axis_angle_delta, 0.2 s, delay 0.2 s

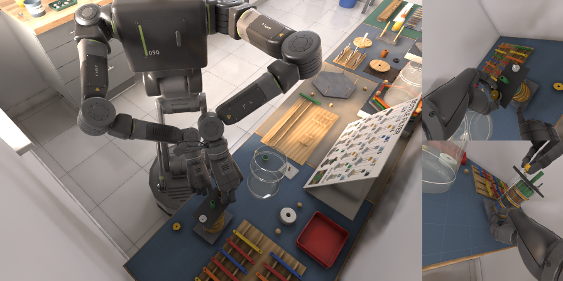R 433 98 10, 19 5 -98, 96 21 20, 0, tips 32 78 95, 29 109 121, 6 40 64, -10 37 59, -22 37 54. L 516 145 172, 0 0 -100, -94 -35 0, 25, tips 14 -26 124, 24 -67 125, 6 -66 125, -10 -42 56, -22 -42 51. Base. Camera 865 92 893, -61 4 -79, 9 100 -2

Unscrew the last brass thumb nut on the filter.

right position: -0.3 -0.2 -0.6; rotation: -0.43 0.90 -0.04 1.5; thumb: 0.0 0.0 0.0; index: -0.2 -1.3 0.4; middle: 0.0 0.0 0.1; ring: 0.0 0.0 0.0; little: 0.0 0.0 0.1
left position: -0.1 0.0 -0.1; rotation: 0.00 0.00 -1.00 44.4; gripper: 2.8; thumb: 0.1 0.1 0.0; index: 0.0 -0.1 0.0; middle: 0.0 -0.2 0.0; ring: 0.0 0.2 0.5; little: 0.1 0.1 0.4
base: 0.0 0.0 0.0
